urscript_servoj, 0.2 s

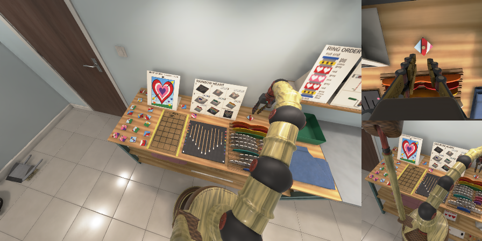R joints 10 60 8 44 1 66 -15, 852 -140 113, 3 1 -100, 8 -100 -1, 26. Torso joints 254. Base. Camera 50 215 902, 52 21 -83, 36 -93 0
servoj([0.1755, 1.0465, 0.1398, 0.7619, 0.0195, 1.1560, -0.2643])
rq_move(205)
set_torso([0.254])
set_base([0.000, 0.000, 0.0000])

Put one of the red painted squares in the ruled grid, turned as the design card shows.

servoj([0.1781, 1.1025, 0.1356, 0.7186, 0.0171, 1.1258, -0.2676])
